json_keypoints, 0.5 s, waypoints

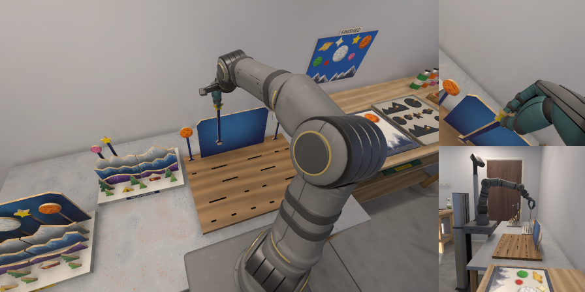R 545 -31 338, 1 0 -100, 100 -5 1, 2, tips 12 32 104, 18 45 105, 4 47 105. Base. Head -18 49. Camera 14 135 760, 62 -20 -75, -31 -95 0
{"arm": {"points": [544.3, -31.3, 457.5, 534.5, -30.6, 337.4, 556.0, -31.8, 337.6], "thumb": [12.1, 32.0, 104.5], "index": [17.6, 45.5, 105.4], "middle": [3.5, 46.9, 105.0]}, "base": [0.0, 0.0, 0.000], "head": [-0.314, 0.855]}

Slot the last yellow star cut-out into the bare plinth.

{"arm": {"points": [562.7, 140.6, 483.6, 553.3, 141.6, 363.5, 573.3, 140.5, 363.6], "thumb": [13.6, 44.8, 100.0], "index": [16.9, 37.0, 102.2], "middle": [3.7, 43.8, 103.7]}, "base": [0.0, 0.2, 0.000]}
